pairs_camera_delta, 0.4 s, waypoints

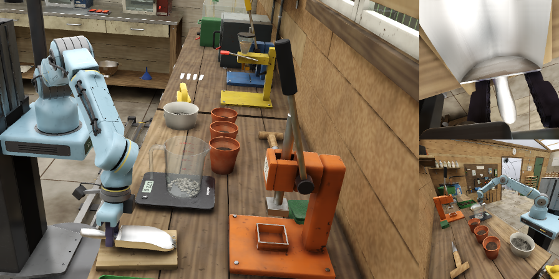R -224 219 928, -9 96 26, -3 26 -96, 36. Camera 668, 7 -89 -45

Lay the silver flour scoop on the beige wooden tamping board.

position x=-7 y=-23 z=-4 rotation rx=+0.0 ry=+0.0 rz=-0.1 grip=+36
